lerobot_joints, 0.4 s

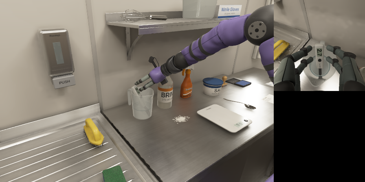R joints 74 29 -18 96 84 28 -3, 177 -680 182, 37 -71 -60, -88 -47 0, 38, tips 18 -27 146, 18 27 147, -18 27 147, -18 -27 146. Torso joints 531. Camera 634 21 527, -47 -78 -41, -85 53 -2
{"j1.pos": 74.3, "j2.pos": 29.4, "j3.pos": -17.9, "j4.pos": 95.9, "j5.pos": 84.1, "j6.pos": 27.5, "j7.pos": -3.3, "grip.pos": 30, "thumb_x.pos": 18.4, "thumb_y.pos": -26.8, "thumb_z.pos": 146.5, "index_x.pos": 18.4, "index_y.pos": 27.0, "index_z.pos": 146.6, "middle_x.pos": -18.4, "middle_y.pos": 27.0, "middle_z.pos": 146.5, "ring_x.pos": -18.4, "ring_y.pos": -26.6, "ring_z.pos": 146.3, "t1.pos": 530.9}

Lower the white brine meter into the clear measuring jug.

{"j1.pos": 74.6, "j2.pos": 18.4, "j3.pos": -20.0, "j4.pos": 106.6, "j5.pos": 80.8, "j6.pos": 29.2, "j7.pos": -4.3, "grip.pos": 53, "thumb_x.pos": 18.4, "thumb_y.pos": -43.1, "thumb_z.pos": 146.5, "index_x.pos": 18.4, "index_y.pos": 43.6, "index_z.pos": 146.6, "middle_x.pos": -18.4, "middle_y.pos": 43.7, "middle_z.pos": 146.6, "ring_x.pos": -18.4, "ring_y.pos": -43.5, "ring_z.pos": 146.3, "t1.pos": 530.8}
